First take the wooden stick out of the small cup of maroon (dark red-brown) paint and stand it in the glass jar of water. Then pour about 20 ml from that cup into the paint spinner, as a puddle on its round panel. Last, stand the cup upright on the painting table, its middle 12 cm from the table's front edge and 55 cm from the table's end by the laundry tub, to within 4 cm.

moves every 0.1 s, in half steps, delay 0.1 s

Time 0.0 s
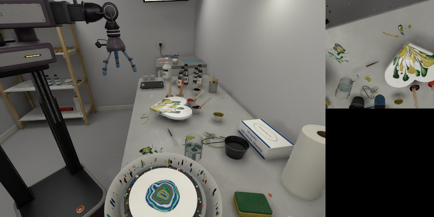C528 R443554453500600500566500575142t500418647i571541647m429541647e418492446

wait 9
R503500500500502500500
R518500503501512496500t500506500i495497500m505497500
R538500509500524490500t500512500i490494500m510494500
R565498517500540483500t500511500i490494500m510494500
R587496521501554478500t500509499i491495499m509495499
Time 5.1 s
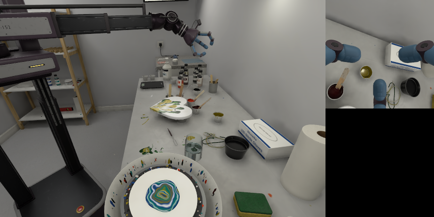C528 R559540479582556492492498400050t500467634i528516634m472516634e484505476

R500562500e503556500
R500562500e500556500
R500560500e500556500
R500564500e501556498
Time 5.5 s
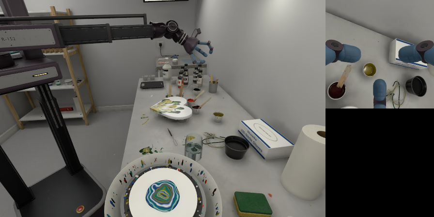C528 R559550479582557492492498400050t500467634i528516634m472516634e485515476

R500562500e501556498
R498562499e501556498
R498562499e501556498
R500560500e500556500
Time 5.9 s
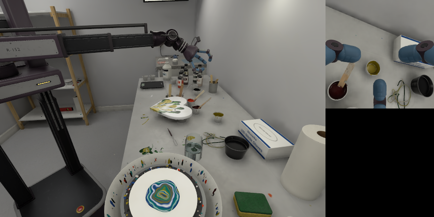C528 R559561479582557492492498400050t500467634i528516634m472516634e485525476

R500560500e500556500
R500560500e500556500
R500560500e500556500
R500560500e500556500
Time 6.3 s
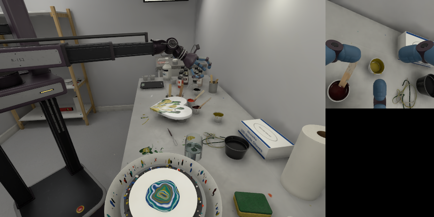C528 R559570479582557492492498400050t500467634i528516634m472516634e485535476

R500560500e500556500
R500564500e503556500
R500562500e501556498
R500562500e501556498
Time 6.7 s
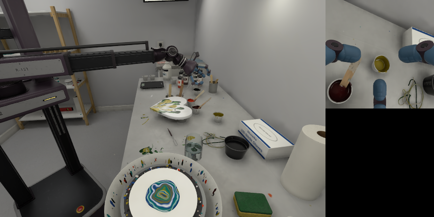C528 R559580479582557492492498400050t500467634i528516634m472516634e485545476

R500562500e501556498
R498562499e501556498
R500560500e500556500
R500562500e500556500
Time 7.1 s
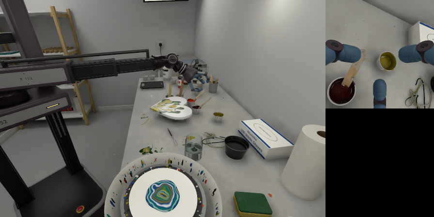C528 R559591479582557492492498400050t500467634i528516634m472516634e485555476

R500560500e500556500
R500560500e500556500
R500556500e498556499
R500548500e496556499
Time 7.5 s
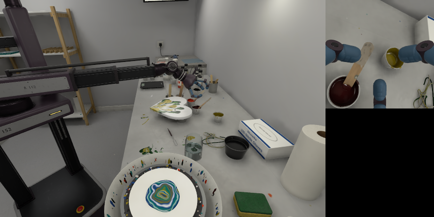C528 R559601479582556492492498400050t500467634i528516634m472516634e485565476

R500540500e496546499
R498528499e497532500
R498516499e498516499
hold
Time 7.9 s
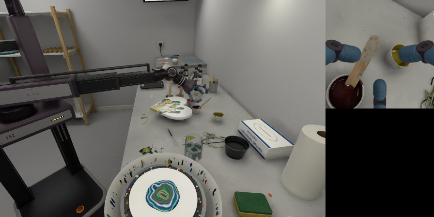C528 R559606479583555492492498400050t500467634i528516634m472516634e484572476

hold
hold
R507506500499500504500
R516514502498502509500
R529524502499502514500
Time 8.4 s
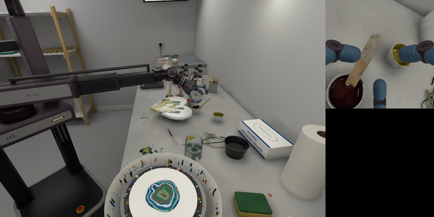C528 R560607479582557491491498400050t500467634i528516634m472516634e486572476

R536532502500502520500
R537534498501502521500
R534530498500502520500
R525522497501502516500
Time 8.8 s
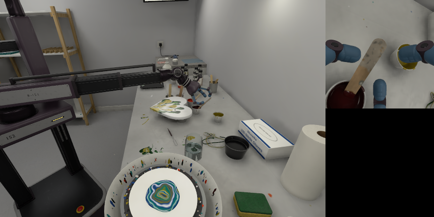C528 R566613479574566490490497401050t500467634i528516634m472516634e496572477

R518516499502500511500
R510510497
R506504499500500503500
hold
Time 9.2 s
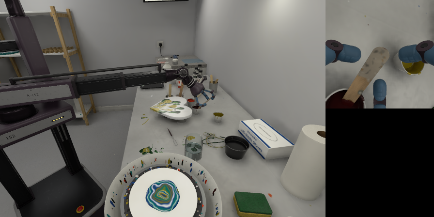C528 R568615478571570491490497401050t500467634i528516634m472516634e500572477

hold
hold
Rt500502499i498499499m502499499
Rt500505499i496498499m504498499
hold
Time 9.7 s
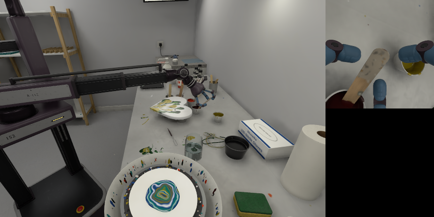C528 R568615479571570490490496401046t500469633i527516633m473516633e500572477

Ri496498499m504498499
Ri495497500m505497500
Rt500501500
Rt500506500i496497500m504497500
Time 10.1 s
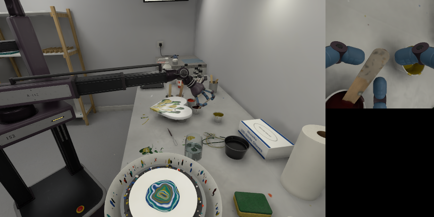C528 R568615479571570490490496401037t500472633i522513633m478513633e500572477

Rt500505500i495497500m505497500
Rt500504500i495497500m505497500
Rt500503500i495497500m505497500
Rt500499499i499499499m501499499
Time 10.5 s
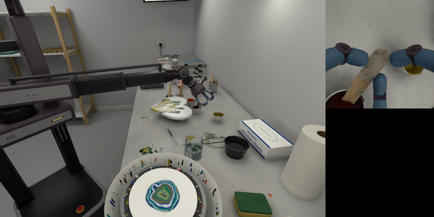C528 R568615479571570490490496401026t500477633i517510633m483510633e500572477

Rt500502498i497498498m502498498
Rt500503497i497497497m503498497
hold
Rt500504499i497497498m503497499
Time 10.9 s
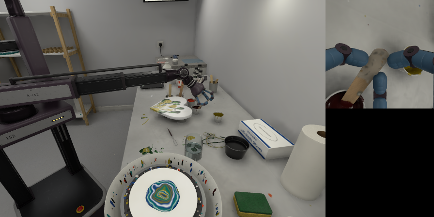C528 R568615479571570490490496401023t500477632i515509632m485509631e500572477

Ri496498498m503498499
Rm503498499
hold
hold
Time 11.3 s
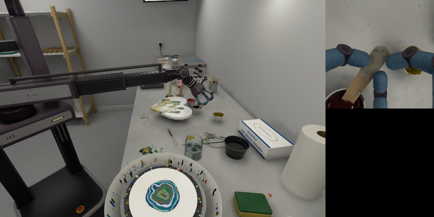C528 R568615479571570490490496401019t500478632i513509631m487508631e500572477

R498498499
R500486500e500486500
R500468500e500468500
R500448500t500504498i497497498m502497499e499454502
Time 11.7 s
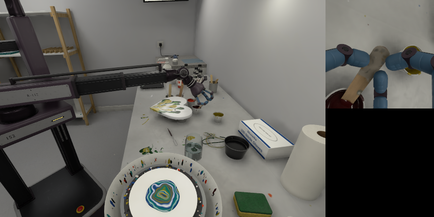C528 R568614479571570490490496401019t500478632i513509631m488508631e500570477

R500436500e494446501
R500432500e494444501
R500434500e496444499
R500438500e498444499
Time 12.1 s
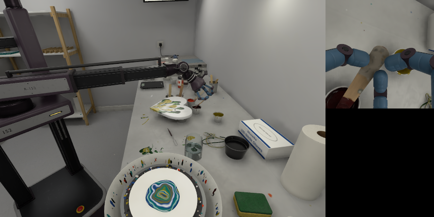C528 R568604479572569490490496401018t500478633i512508631m488508631e500560477

R500450500e506444499
R500468500e506462499
hold
hold
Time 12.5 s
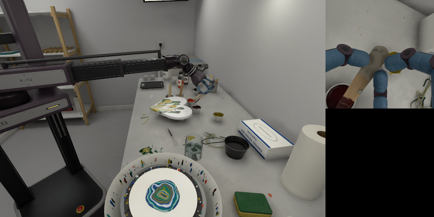C528 R568596479571570490490496401018t500478633i512508631m488508631e500553477

hold
hold
hold
hold
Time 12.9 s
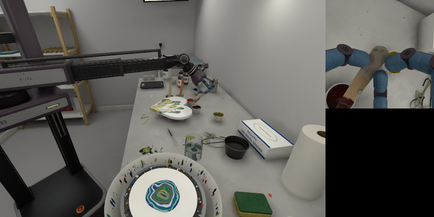C528 R568596479571570490490496401018t500478633i512508631m488508631e500553477

hold
hold
hold
hold
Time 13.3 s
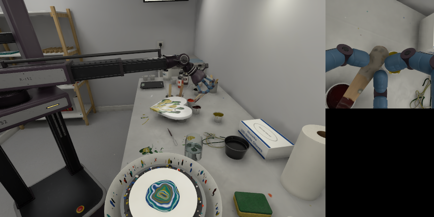C528 R568596479571570490490496401018t500478633i512508631m488508631e500553477

hold
hold
hold
hold
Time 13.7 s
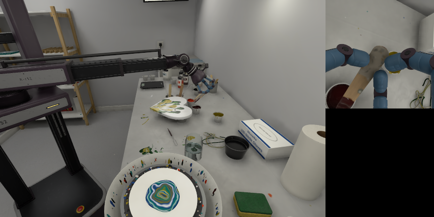C528 R568596479571570490490496401018t500478633i512508631m488508631e500553477

R497496478501500498500
R495494451501500496500
R488488416502500494500
R485484391503500490500
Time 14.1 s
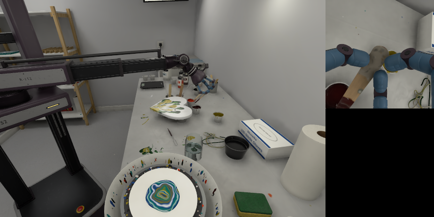C528 R568596474572569491490497401018t500478633i512508631m488508631e499553471

R479482372502502487500
R474480362502502487500
R471478360501502486500
R466476359501502486500
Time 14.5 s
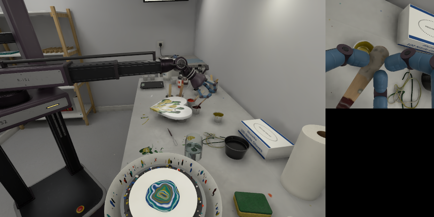C528 R564592452576564491489499401018t500478633i512508631m488508631e491553450

R463474359500502483500
R459474361500502483500
R455472363499502484500
R451472365498504483500
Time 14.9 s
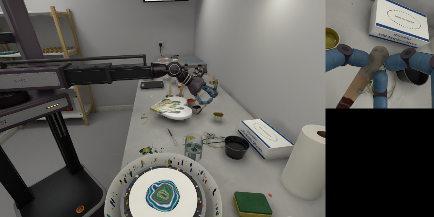C528 R558588427582556491488501401018t500478633i512508631m488508631e481553429

R447470367498504483500
R446470369498504483500
R444470375498504483500
R444470382496504485500
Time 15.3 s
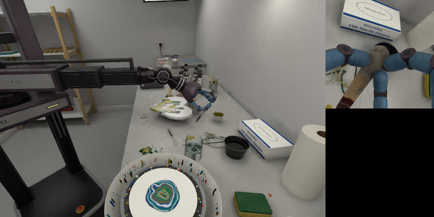C528 R548582401588547488486501401018t500478633i512508631m488508631e469553410

R447472397496504485500
R454476415495504486500
R464480435497504490500
R473486452498504493500
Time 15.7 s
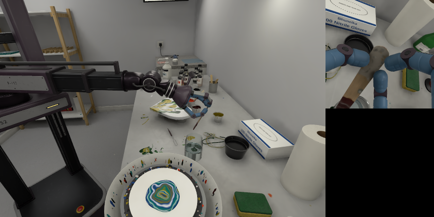C528 R540578386591540486484500401018t500478633i512508631m488508631e459553398

R485492471498502496500
hold
hold
hold
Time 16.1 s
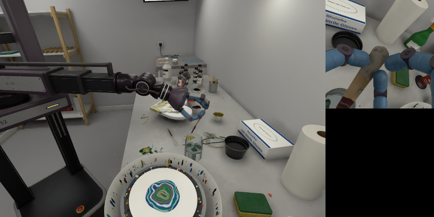C528 R538576381591538485483500401018t500478633i512508631m488508631e457553395

hold
hold
hold
hold
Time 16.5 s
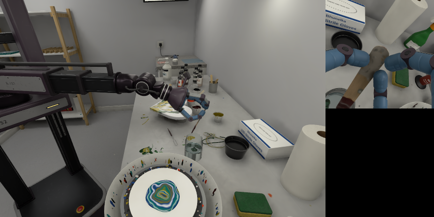C528 R538576381591538485483500401018t500478633i512508631m488508631e457553396

hold
hold
hold
R500502500
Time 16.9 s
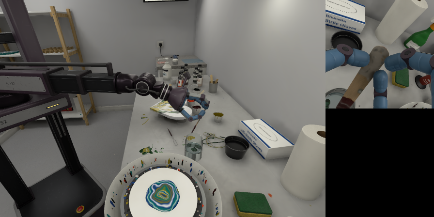C528 R538576382591538485483500401018t500478633i512508631m488508631e457553396

R500512500e500512500
R500528500e500528500
R500546500e500544500
R500562500e503552500
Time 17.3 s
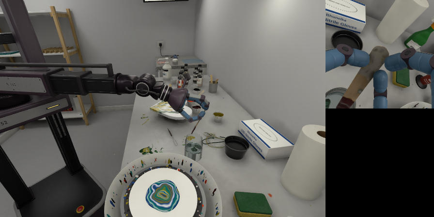C528 R538579382591538485483500401018t500478633i512508631m488508631e457557396

R500570500e503556500
R500568500e503556500
R500562500e500556500
R500560500e500556500
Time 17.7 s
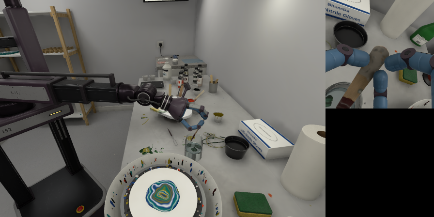C528 R538590382591539485483500401018t500478633i512508631m488508631e457567396

R500560500e500556500
R500556500e498556499
R500544500e497552500
R500526500e497532500
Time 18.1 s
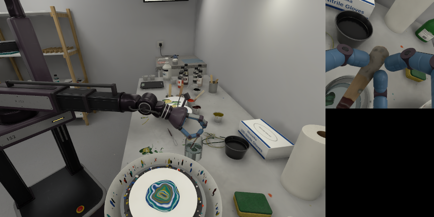C528 R538600382591539485483500401018t500478633i512508631m488508631e457577396

hold
hold
hold
Rt500494503i499498499m501498499
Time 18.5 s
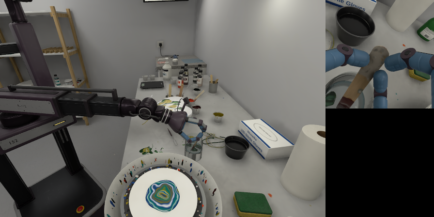C528 R538602382591538485483500401018t500478633i512508631m488508631e457579396

hold
Rt500494503
Rt500494503i499500500m501500500
Rt500495502
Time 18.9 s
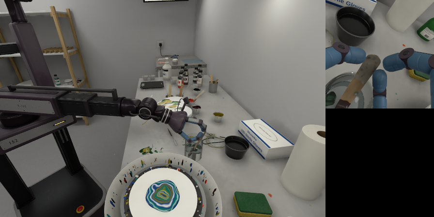C528 R538602382591538485483500401020t500472636i511506630m489506630e457578396

Rt500496501
Rt500496500
hold
Rt500497500
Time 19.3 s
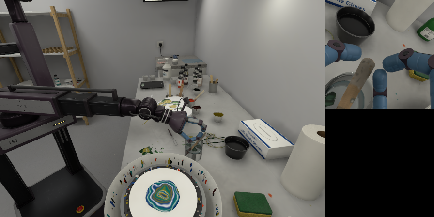C528 R538602382591538485483500401023t500466637i511507630m490506630e457578396

Rt500497500
Rt500497500
Rt500497500
Rt500497500
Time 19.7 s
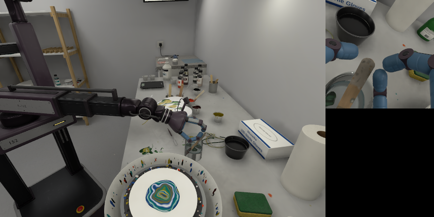C528 R538602382591538485483500401025t500463637i511507630m490506630e457578396

Rt500498500
R500492500e500492500
R500476500e500476500
R500456500e497460500
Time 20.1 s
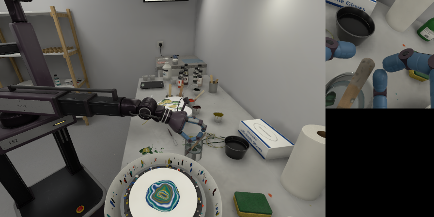C528 R538601382591538485483500401027t500460637i511507630m490506630e457577396

R498440499e497448500
R498432499e496444499
R500432500e497444500
R500436500e499444502
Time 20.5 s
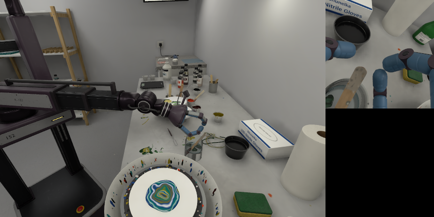C528 R538591382592536484483500401027t500460637i511507630m490506630e457568396

R500440500e500444500
R500448500e500444500
R500462500e503454500
hold
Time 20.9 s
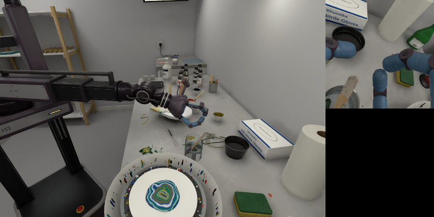C528 R538582382592537485483500401027t500460637i511507630m490506630e457558396

hold
hold
R500500500
Rt500497502i505503505m495503505
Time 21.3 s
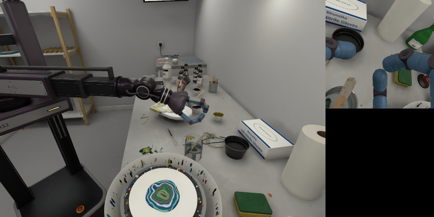C528 R538580382591538485483500401027t500460637i511507630m490506630e457557396

Rt500487507i521512516m479512516
Rt500473510i543524519m457524519
Rt500467507i552529510m448530510
Rt500474502i537521501m463521501
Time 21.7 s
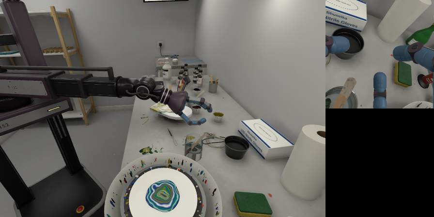C528 R538580382591538485483500401086t500440647i540523649m460523650e457557396

Rt500486499m481511496
Rt500493499i509505497m491505497
Ri505503499
hold
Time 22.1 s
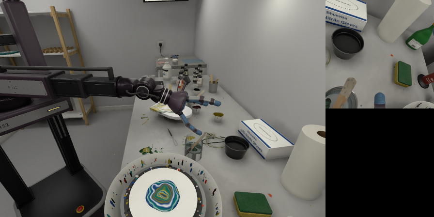C528 R538580382591538485483500401142t500419647i569540647m431540647e457557396

R489494502500500497500t500510500i494497500m505497500
R466486505499500494500t500513500i490494500m511494500
R445484523499496492500t500512500i491495500m510494500
R430490552499488494500t500508499i491495499m509495499
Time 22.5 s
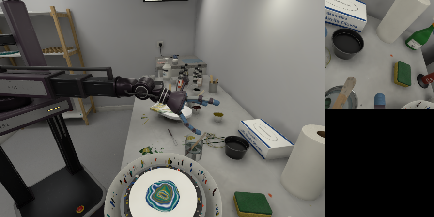C528 R535579382592535485483500401128t500429647i563536647m438536647e452557397

R448508586499478504500t500506500i491495500m510494500
R482534610501468518500t500504500i491495500m510494500
R520554623501462528500t500505500i490494500m511494500
R542562630501458536500t500506500i490494500m510494500
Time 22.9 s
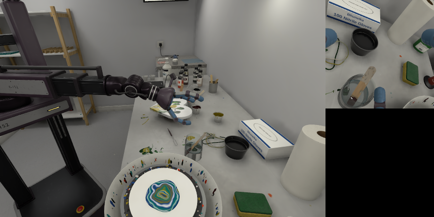C528 R527581397592540497497500400106t500436647i552530647m449529647e447557404

R549564630501456536500t500508500i490494500m509495500
R551562631502456537500t500508500i496498500m504497500
R551560631502456537500t500508500i496498500m503498500
R550554636499456537500t500508500i497498500m502499500
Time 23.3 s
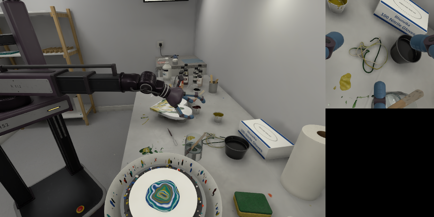C528 R535593421579558519522502403085t500446647i543525647m458524647e464557412

R549550637499454537500t500498500m503498500
R545546639499454537500t500503500i491495499m508495499
R543542643501452536500t500504500i499500500m501500500
R540538643501452536500i497498499m503499499
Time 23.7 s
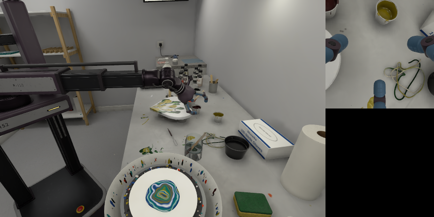C528 R543602446556574537547509412074t500450647i537521646m463521646e486557424

R536534645498454536500i503502500m496502500
R531532641495456536500
R525530627489462534500
R518530602481470531500
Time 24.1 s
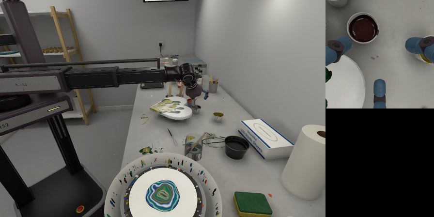C528 R548608471528584548566520427075t500454647i539523646m461522646e509557442

R512528570476480525500
R507524538475488516500
R504516515481496508500
R499510504488498503500
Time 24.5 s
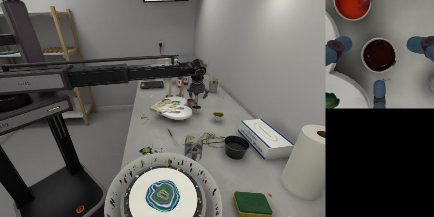C528 R550613483510592538572520433076t500454647i539523646m460523646e519557456

R500504500
hold
hold
hold
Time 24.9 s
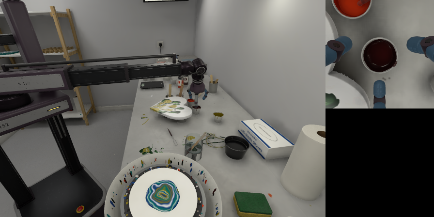C528 R550614483509593535572518433076t500454647i539523646m460523646e519557457

hold
hold
hold
hold
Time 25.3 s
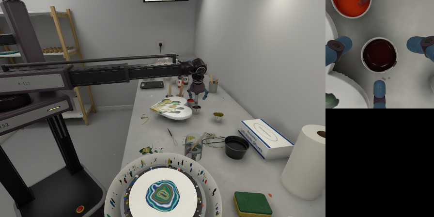C528 R550614483509593535572518433076t500454647i539523646m460523646e519557457

R500504500
R500516500e500518497
R500536500e500534500
R500554500e500548500
